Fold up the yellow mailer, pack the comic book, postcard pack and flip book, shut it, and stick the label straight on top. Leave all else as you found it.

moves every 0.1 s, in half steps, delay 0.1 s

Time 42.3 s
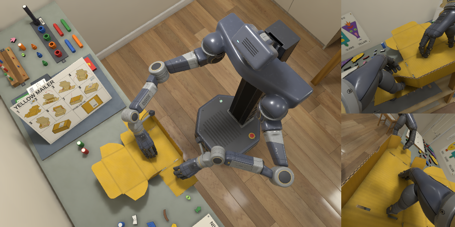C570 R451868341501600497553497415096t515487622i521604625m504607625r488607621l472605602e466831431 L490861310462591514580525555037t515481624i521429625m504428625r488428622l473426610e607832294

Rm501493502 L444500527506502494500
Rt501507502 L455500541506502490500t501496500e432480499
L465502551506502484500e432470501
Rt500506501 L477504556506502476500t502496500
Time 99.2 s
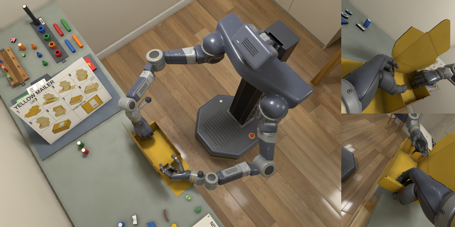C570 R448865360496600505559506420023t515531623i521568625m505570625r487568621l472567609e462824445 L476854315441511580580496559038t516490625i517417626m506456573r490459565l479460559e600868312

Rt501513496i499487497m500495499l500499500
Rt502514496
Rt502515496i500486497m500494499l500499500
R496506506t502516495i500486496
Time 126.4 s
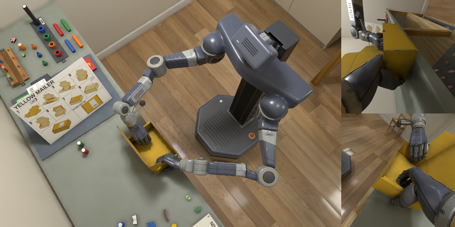C570 R443868353501600498563498423052t515512624i521580625m504577625r487575622l473577609e464826436 L469864310436567463557510419015t515469625i521439625m504438625r487437622l472436609e591833294

hold
Lt500498500i500501500m500501500r500501500l500501500
R502506502t500505500 L500504498498502500500
R502490502 L498502496r500503500l500502500
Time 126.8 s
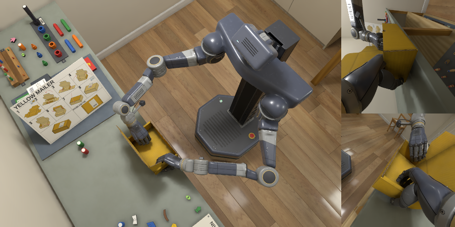C570 R443868354501600498563498423051t515513624i520580625m504578625r487575622l473577609e464826437 L469864310435566462557509419014t515468625i521439625m504439625r487438622l472436609e591833294

R502468500t500503500i501498500r500502500l500501500 L498502496500504500500t500494498i500503499m500502499r500502500
R504444500t500499500i501501500m500502500r500505500l500505500 L498502496500504502500t500497500i500503500m500503500r500503500l500503500
R504422502t500498500i500503500m500503500r500507500l500507500 L498500498t500495499i500502500m500501500r500505500l500506500
R502410504t500497500i500504500m500504500r500507500l500507500e502448488 L496500500498502500500t500491497i500503499m500502499e494506502
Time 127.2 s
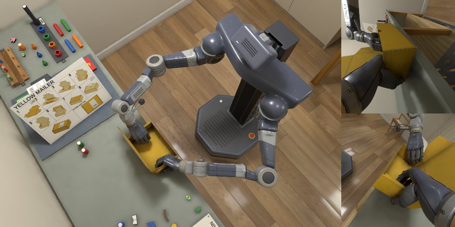C570 R443860354501600500564499423051t515513625i521579626m504580625r487578622l473580609e463822436 L468864308434566464556510417009t516465624i521441625m504441625r487441622l472438609e591835294

R494416512498508500500e500452502 L492500496498504500500t501485495i500506498m500502499e488504502
R488430522498516498500t500497500i500503500m500503500r500504500l500504500e496464518 L486500490t501486495m500502499r501504499l501501500
R479436536494524496500t500497500 L472500480500502500500m500503499
R471438548492532496500t500496500i500503500m500503500r500503500l500503500 L460500473500504500500l500501500
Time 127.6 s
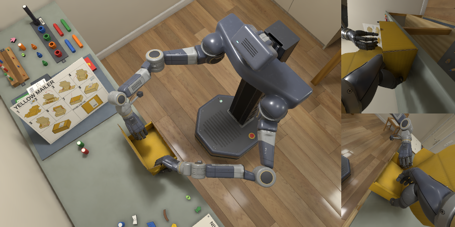C570 R442842357501600498558498418058t515511625i521583626m504583625r487584622l473586609e463813438 L465864307434566465554509416006t516463624i521443625m504442625r487443622l472442609e589835295

R467444557492536496500i500503500m500503500r500503500 L449500465500504502500t500488496r500504498l500501500
R469446554492536496500t500496500i500504500m500504500r500504500l500503499 L443500461500504502500t500489496
R471452552490536496500 L443500457t500490497m500501500r500503499l500501500e430500521
R473460548492534496500t500497500i500503500m500503500r500503500l500503499 L445500457i500503499r500502499e428492523
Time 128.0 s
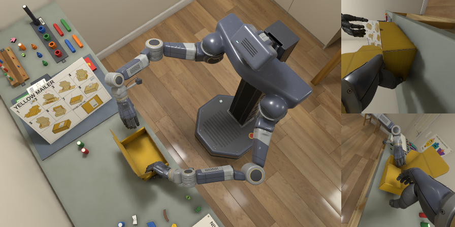C570 R434830368502600491534491406065t515507625i521587626m504587625r487588622l473589609e462810452 L454864299433566467551509414005t516463624i521443625m504443624r487443622l473442609e578838298

R479470538494526496500l500501500 L449500459500500502500t500491497e430492527
R486480526496516498500 L453500465t500493498i500502499r500502499e434490531
R494490514498508500500 L468500472t500498500i500501500m500501500r500501500
L482500484t500501500i500499500m500499500r500499500l500499500
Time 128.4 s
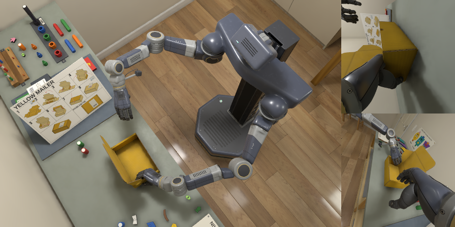C570 R430824375503599486517486402070t515504625i521589626m504589625r487590622l473591608e463809463 L443864291433566467551509414006t516464624i521443625m504442625r487443622l472442609e563835304

R504498500500502500500 L496498492t500502500i500498500m500498500r500498500l500498500
Rl499501500 Lt500499499i500499500m500499500r501500500l501500500
Lt500499499i500499500m500499500r500499500l500499500
L502496500t500503500i500496500m500496500r500497500l500497500
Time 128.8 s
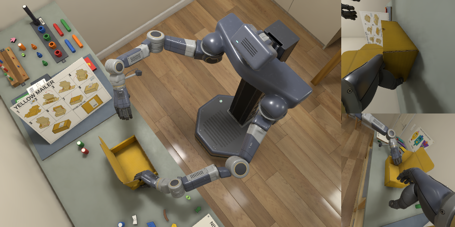C570 R430824375502599486515486402070t515504625i521589626m504589625r487590622l473591609e463809464 L441864289433566467551509414010t515466624i521442625m504441625r487441622l473441609e560834305

L502492500t500506500i500494500m500494500r500494500l500491500
L504488502t500505500i500495500m500495500r500494500
L508474504t500506500i500494500m500495500r500493500l500492500
L512458508m500496500
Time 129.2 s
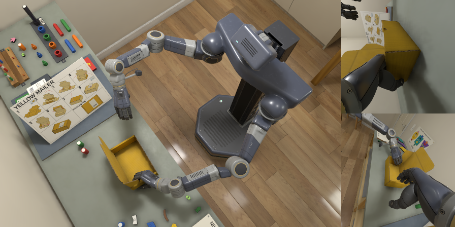C570 R430824375502599486515486402070t515504625i521589626m504589625r487590622l472591609e463809464 L441863289433566467551509414020t515471624i521436625m504436625r487436622l473433610e560834305

L520446514t500505500i500494500m500495500r500495499l500495500
L526444520m500496500r500496499
L526454518t500503500i500496500m500496500r500496500l500497500e522476482
L522472516t500502500
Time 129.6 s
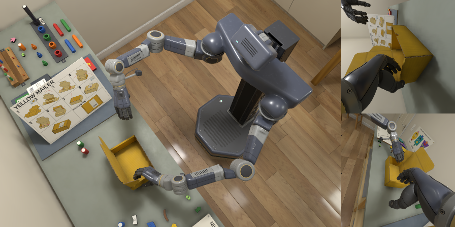C570 R430824375502599486516486402070t515504625i521589626m504589625r487590622l472591609e463809464 L445851292432566467551509414030t515476624i521430625m504430625r487430621l473427610e565830302

L512486510
hold
hold
hold
hold
